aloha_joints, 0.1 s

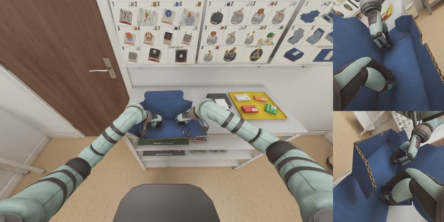R joints 43 41 -45 99 86 -67 -21, 476 -83 15, 23 1 -97, 10 99 3, 0, tips 14 33 103, 17 43 104, 3 42 104. L joints 33 23 -31 104 68 -89 19, 454 49 15, 1 0 -100, -57 82 -1, 2, tips 12 -32 104, 18 -47 105, 3 -47 105. Torso joints 284. Base. Head 0 45. Camera 112 0 549, 65 0 -76, 0 -100 0
[0.572, 0.406, -0.546, 1.816, 1.186, -1.556, 0.328, 0.03, 0.012, -0.032, 0.104, 0.018, -0.047, 0.105, 0.003, -0.047, 0.105, 0.752, 0.709, -0.786, 1.727, 1.508, -1.166, -0.370, 0.00, 0.014, 0.033, 0.103, 0.017, 0.043, 0.104, 0.003, 0.042, 0.104, 0.284, 0.000, 0.000, 0.000, 0.001, 0.780]

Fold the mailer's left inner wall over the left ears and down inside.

[0.565, 0.405, -0.548, 1.815, 1.174, -1.550, 0.331, 0.12, 0.014, -0.024, 0.106, 0.018, -0.051, 0.106, 0.004, -0.051, 0.106, 0.749, 0.700, -0.790, 1.706, 1.511, -1.163, -0.387, 0.00, 0.016, 0.057, 0.091, 0.017, 0.027, 0.096, 0.004, 0.034, 0.099, 0.283, 0.000, 0.000, 0.000, 0.001, 0.780]
